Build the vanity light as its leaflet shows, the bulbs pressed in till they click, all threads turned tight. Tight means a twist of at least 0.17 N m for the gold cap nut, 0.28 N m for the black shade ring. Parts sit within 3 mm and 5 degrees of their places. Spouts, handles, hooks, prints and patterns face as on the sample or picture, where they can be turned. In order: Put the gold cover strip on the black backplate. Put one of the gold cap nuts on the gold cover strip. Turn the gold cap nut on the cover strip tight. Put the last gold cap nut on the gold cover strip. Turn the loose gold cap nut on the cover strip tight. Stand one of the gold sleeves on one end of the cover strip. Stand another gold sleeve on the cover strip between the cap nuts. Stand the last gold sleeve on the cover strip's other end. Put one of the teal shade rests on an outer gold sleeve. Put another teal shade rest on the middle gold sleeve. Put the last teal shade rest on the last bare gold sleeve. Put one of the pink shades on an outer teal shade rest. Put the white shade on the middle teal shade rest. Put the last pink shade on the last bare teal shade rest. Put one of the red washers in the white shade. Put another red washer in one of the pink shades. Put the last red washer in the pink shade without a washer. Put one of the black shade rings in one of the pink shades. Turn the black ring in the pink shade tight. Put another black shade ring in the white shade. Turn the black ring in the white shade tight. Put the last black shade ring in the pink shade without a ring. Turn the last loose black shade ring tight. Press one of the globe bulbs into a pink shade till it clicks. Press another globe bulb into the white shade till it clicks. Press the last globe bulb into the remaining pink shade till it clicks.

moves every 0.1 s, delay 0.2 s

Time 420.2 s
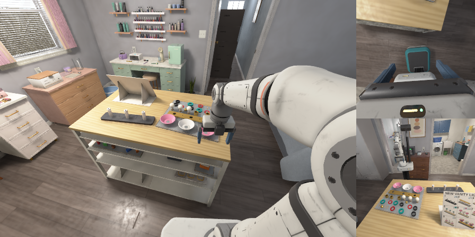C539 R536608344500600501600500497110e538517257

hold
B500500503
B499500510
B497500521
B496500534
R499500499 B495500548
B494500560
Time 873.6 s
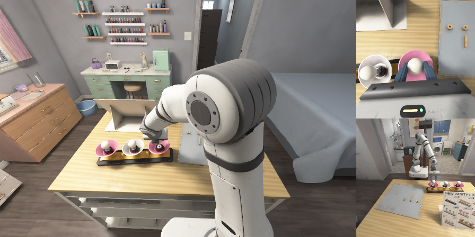C539 R472637372499588548600499503041e516524290

R500507500
hold
R501502500
hold
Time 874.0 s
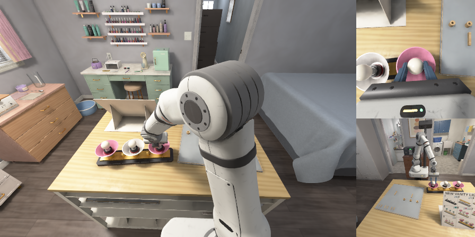C539 R472641372499588548600500503041e514525292

hold
R500506500
R500511500
R500515500
R500518499
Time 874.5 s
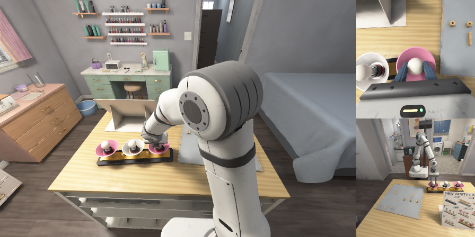C539 R472641372499587549600500503041e514525292

R500519499
hold
hold
hold
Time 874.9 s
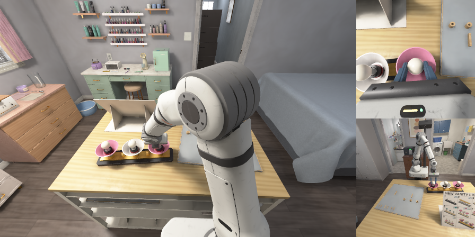C539 R471642372499586551600500503041e513525293

R501511500
R500505500
R500501500
R500499500
R500498500
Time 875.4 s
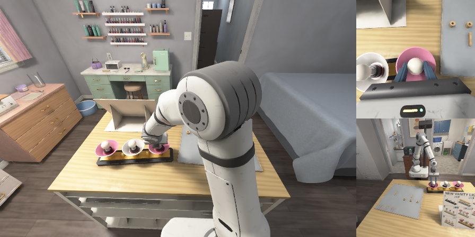C539 R472642372499587550600500503041e514525292

hold
hold
R500498500500500500512
hold
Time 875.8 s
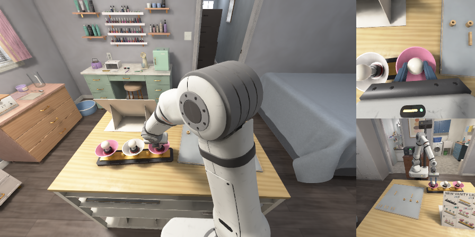C539 R472642372499588548600500503041e514525292

hold
hold
hold
hold
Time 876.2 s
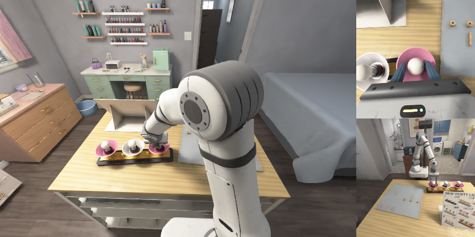C539 R472641372499588548600500503053e514525292

R501494500
R501481500
R500466500
R500455500
R499451500
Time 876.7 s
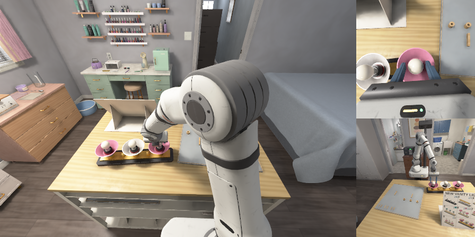C539 R472636372499588548600500503053e517523288

R500454500
R500465500
R500479501
R500491501
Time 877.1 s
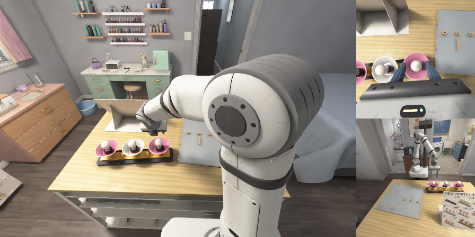C539 R472616371498588548600500503053e524520280

hold
R500500500
R500500500
hold
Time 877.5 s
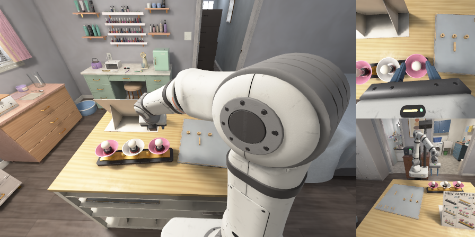C539 R472613372499588548600500503053e524519279

hold
hold
hold
hold
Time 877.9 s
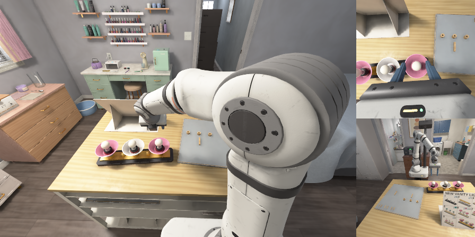C539 R472613372499588548600500503053e524519279

hold
hold
hold
hold
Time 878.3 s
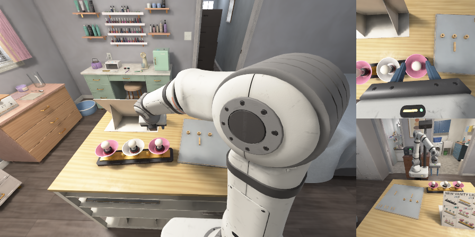C539 R472613372499588548600500503053e524519279

done
